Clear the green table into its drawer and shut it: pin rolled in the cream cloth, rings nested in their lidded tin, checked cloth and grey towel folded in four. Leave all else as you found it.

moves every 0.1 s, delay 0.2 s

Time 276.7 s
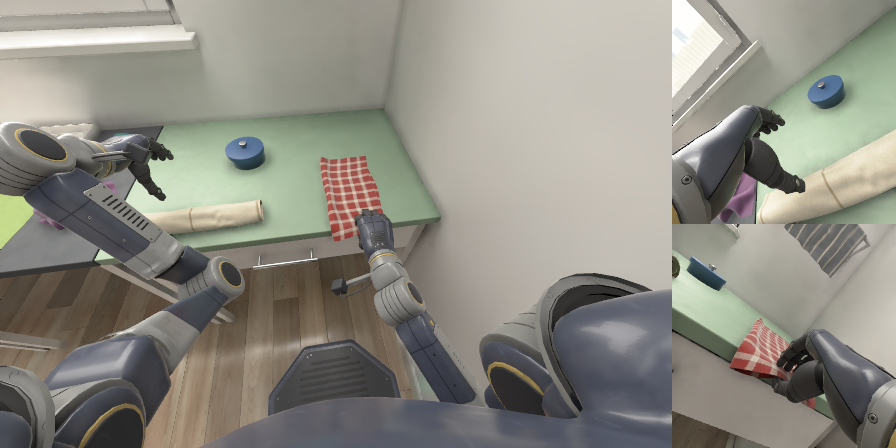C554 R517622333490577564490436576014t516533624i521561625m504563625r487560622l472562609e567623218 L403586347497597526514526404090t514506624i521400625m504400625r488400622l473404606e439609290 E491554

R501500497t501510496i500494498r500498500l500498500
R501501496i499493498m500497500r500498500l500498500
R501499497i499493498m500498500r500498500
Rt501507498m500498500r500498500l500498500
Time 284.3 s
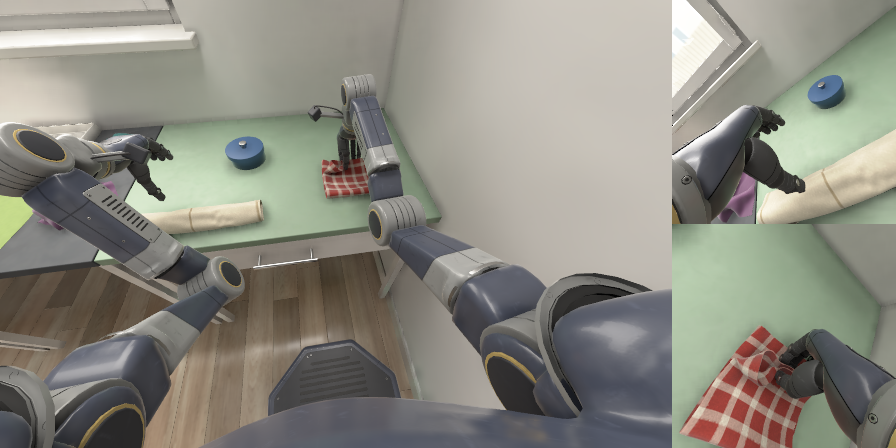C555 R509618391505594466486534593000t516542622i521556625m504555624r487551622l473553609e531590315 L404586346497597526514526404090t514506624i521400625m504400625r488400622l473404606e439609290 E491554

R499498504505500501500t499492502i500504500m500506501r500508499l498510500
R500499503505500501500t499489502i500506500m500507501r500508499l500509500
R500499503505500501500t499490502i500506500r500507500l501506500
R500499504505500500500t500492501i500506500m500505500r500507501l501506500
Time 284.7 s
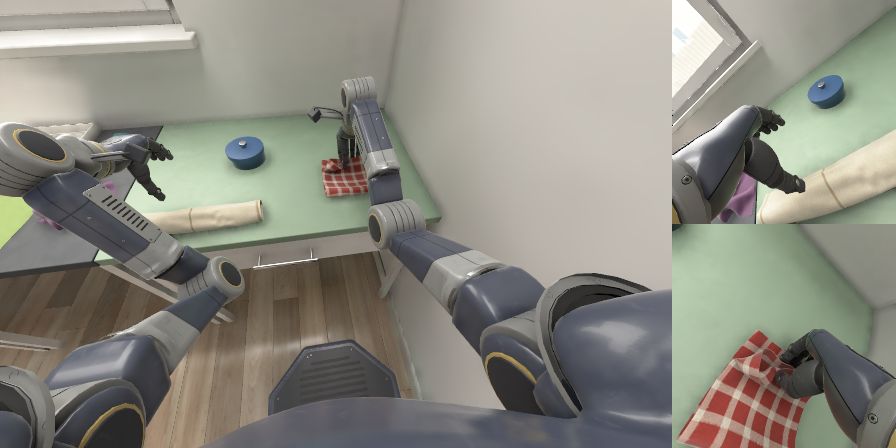C555 R508618394504596473487527595005t515538623i521558625m504559625r487557621l471560609e531593314 L404586346497597526514526404090t514506624i521400625m504400625r488400622l473404606e439609290 E491554

R500498504505500500500t500496500m500503500
R500499503505500501500t500496500i500505500m500505500r500506500l500505500
R500499503504500501500i500503500m500503500
R500498504504500501500t500495500i500505500m500505500r500505500l500505500
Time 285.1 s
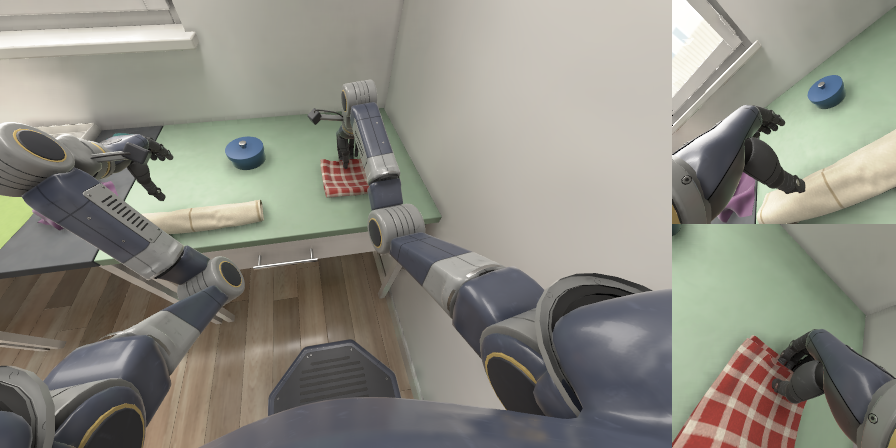C555 R508618396503598479486521597020t515529625i521564625m504565625r487564622l472567609e531594313 L404586346497597526514526404090t514506624i521400625m504400625r488400622l473404606e439609290 E491554

R500498504505500501500i500503500m500503500r500503500l500503500
R500499503505500501500t500494500i500505500m500505500r500505500l500505500
R500499503505500500500t500497500i500503500m500503500r500503500
R500499503504500500500t500495500i500505500m500505500r500505500l500505500
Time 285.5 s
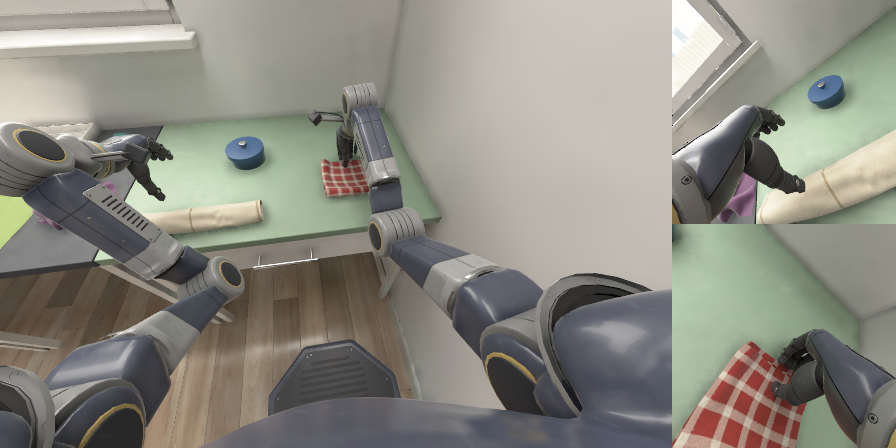C555 R508618398502599486486514598030t515524625i521569625m504570625r487570622l472572609e531596312 L404586346497597526514526404090t514506624i521400625m504400625r488400622l473404606e439609290 E491554

R500499503504500501500i500503500m500503500
R500499503505500501500t501494500i500505500m500505500r500505500l500505500
R500499504505500501500t501497500i500503500m500503500r500503500l500503500
R500499504505500501500t500495500i500505500m500505500r500505500l500505500
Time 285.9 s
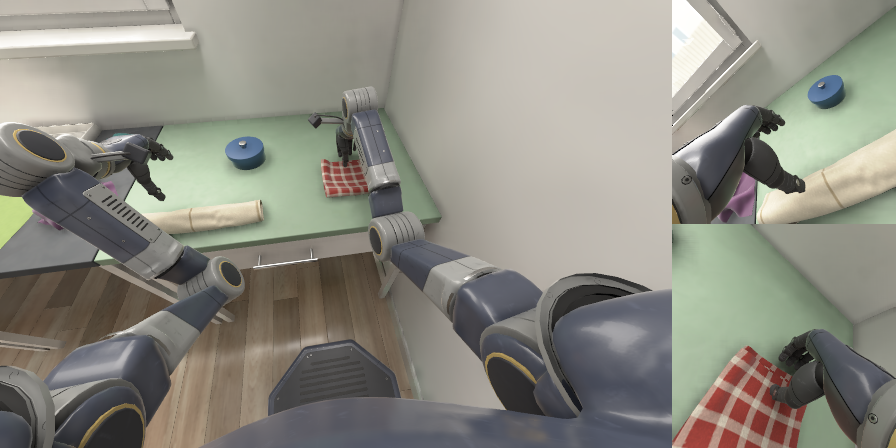C555 R507617400501600492486508599040t514519624i521574625m504575625r487575622l472577609e531598311 L404586346497597526514526404090t514506624i521400625m504400625r488400622l473404606e439609290 E491554

R500499503505500501500t500496500i500504500
R501499501
hold
hold
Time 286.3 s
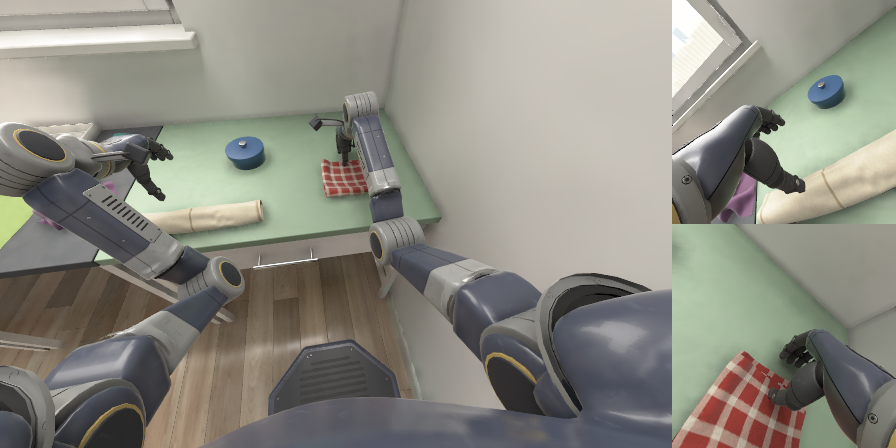C555 R507617402500600500486500599052t515514625i521580625m504580626r487581622l472583609e532601310 L404586346497597526514526404090t514506624i521400625m504400625r488400622l473404606e439609290 E491554

hold
R500499502
R499498505501500500500
R499497506502500500500
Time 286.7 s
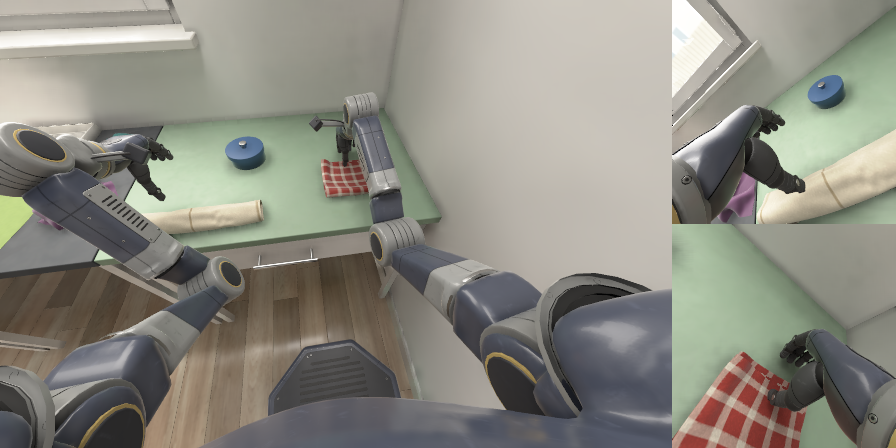C555 R507617403500600500486500599053t515513624i521581625m504581626r487581622l472583609e532601310 L404586346497597526514526404090t514506624i521400625m504400625r488400622l473404606e439609290 E491554

R499496506502500500500
R500493505502500501500
R500490503502500501500
R501487500
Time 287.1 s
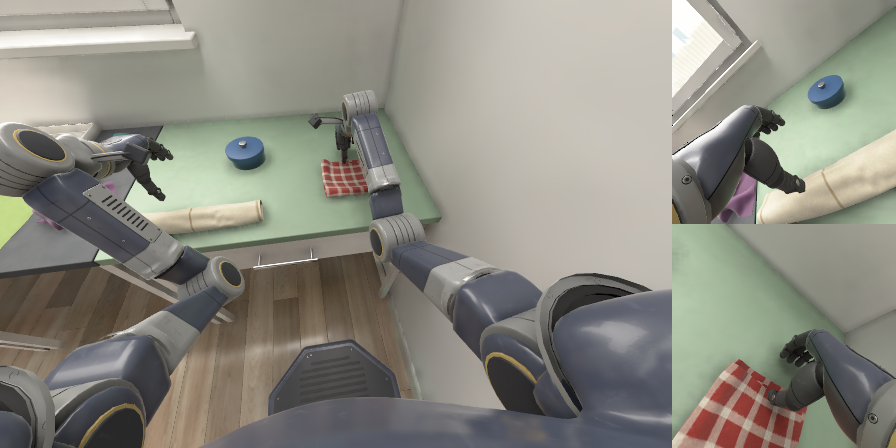C555 R506616406500600503486497599053t515513624i521581625m504581626r487581622l472583609e532598311 L404586346497597526514526404090t514506624i521400625m504400625r488400622l473404606e439609290 E491554

R501483498501500500500
R500481498502500500500
R500481498
R501482498501500500500
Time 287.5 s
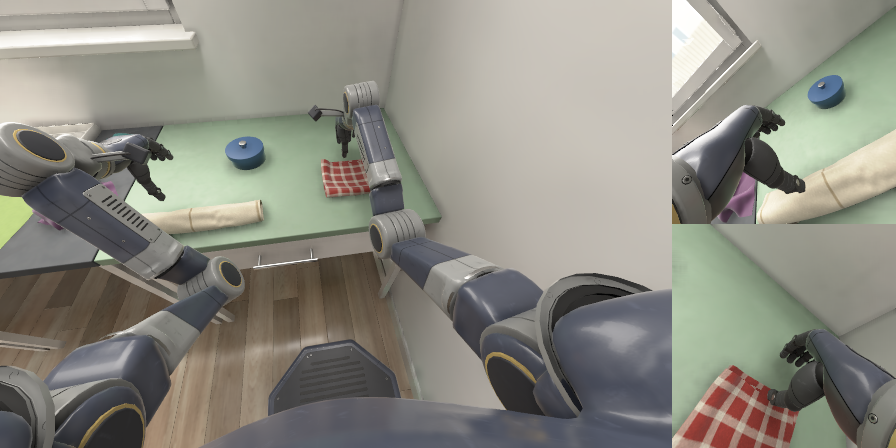C555 R506609406499600505486495599053t515513624i521581625m504581626r487581622l472583609e531596312 L404586346497597526514526404090t514506624i521400625m504400625r488400622l473404606e439609290 E491554

R501483498
R501489498501500500500
hold
R500500499
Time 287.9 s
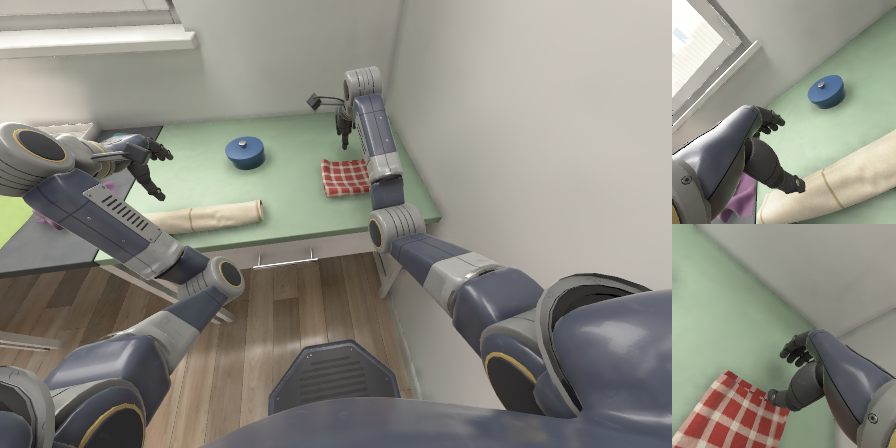C555 R507602406499600507486493599053t515513624i521581625m504581626r487581622l472583609e531594314 L404586346497597526514526404090t514506624i521400625m504400625r488400622l473404606e439609290 E491554

hold
R501499499 L503500497501500501500t501498500i500503500m500503500r500503500l499498499
R504497497 L514505486503500501500t501494501m500501500
R508496495501500501500t500499500i500501500m500501500r500501500l500501500 L527510475506500501500t500496500m500503500r500502500l499500500
R509495494 L533512469507500501500t500496501i500501500m500501500r500503500
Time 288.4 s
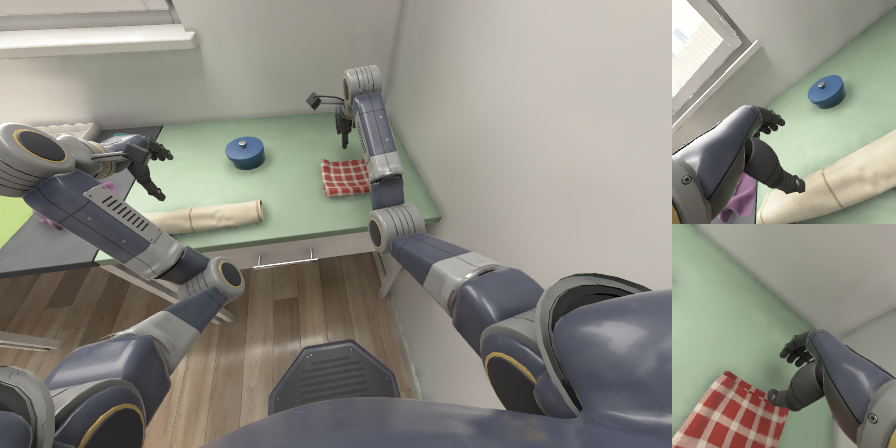C555 R507602406500600507486493599053t515513624i521581625m504581626r487581622l472583609e531594313 L405587345496596527514527405087t515504624i521402626m504402625r488401622l473404607e441612287 E491554

R509495494e499503498 L534512469507501501500t500492501i499504501m500503500r500505500l500501500
R509496495501500500500 L533512470507501501500t500498500i500505500m500505500
R508496496m500501500r500501500l500501500 L532513470507500501500t500497500i500502500m500501500r500503500l499500500
R509496495 L532515472506500501500t500502499m500503500r500502500l499499500
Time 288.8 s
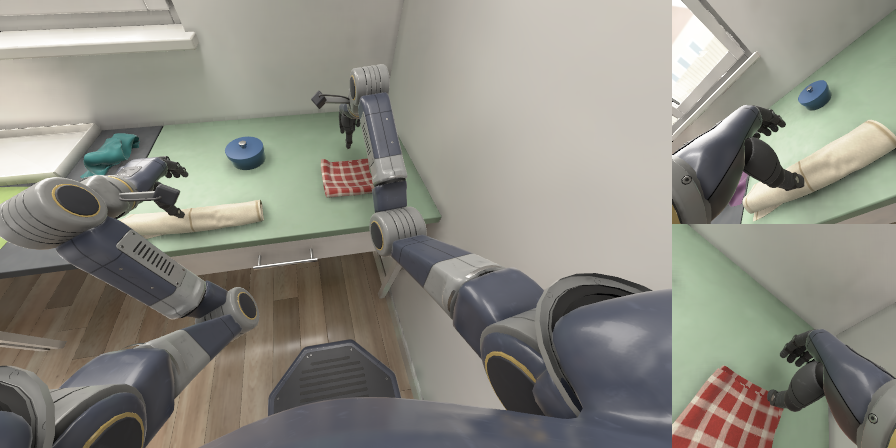C555 R510601404498600508486492599054t515512625i521581625m504581626r487582622l472584609e531596313 L418592333495593537513537408077t515497625i521406626m504404625r488406622l473408608e449625270 E491554

R508495495501500500500 L531517473506500501500t500499500i500503500m500505500r500504500l499501500
R508496495 L526515479506501501500t500498500i500503500
R507496496 L514509488504501500500t500497500i500503500m500505500r499503500
R505497497 L504504496i500503500
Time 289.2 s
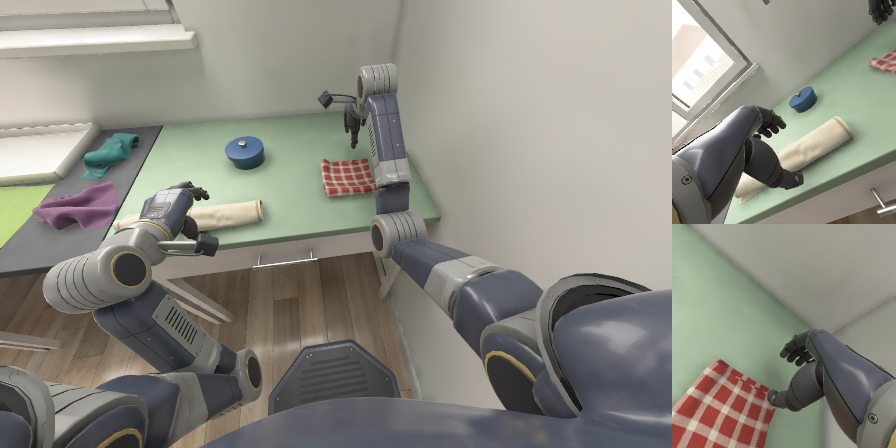C555 R513599402499600509486491599055t515512625i521582625m504582625r487582622l472585609e533598312 L431598322493589546513547412073t515497625i521409626m504409625r488410622l472410609e449633237 E491554

L501501500500500500500t500502500i500499500m501500500
R501500499 Lt500496500i500502500m500502500
Lt500499500m500501500
Lt500496500m500502500
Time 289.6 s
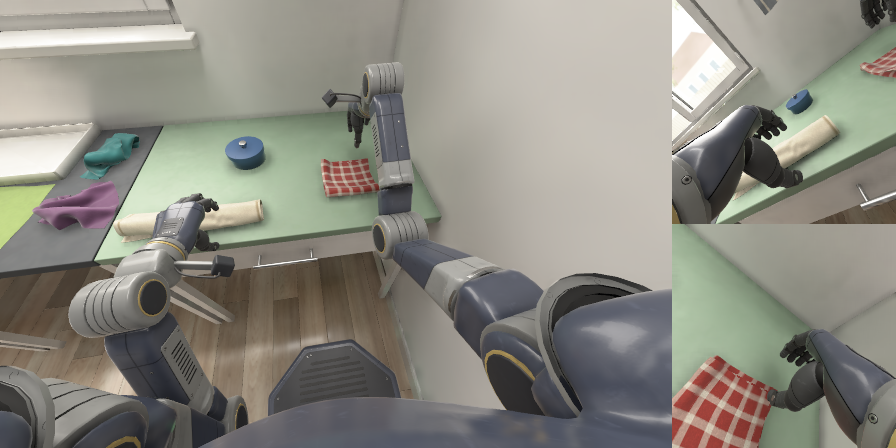C555 R515598402499600509486491599055t515512625i521582625m504582625r487582622l472585609e533598312 L434600321493587548512549413068t515495625i521411626m504412625r487412622l472411609e448633232 E491554

Lt500501500m500499500
R501499499t500497500i500503500m500502500r500502500l501502500 L500501499t500496500i500501500m500502500r500506500l500505501
R503498498501500500500 L503510496501500500500t500495500i500506500m500505500r500505500l500507501
R505497497 L506519492502500500500t500498500i500503500r500505500
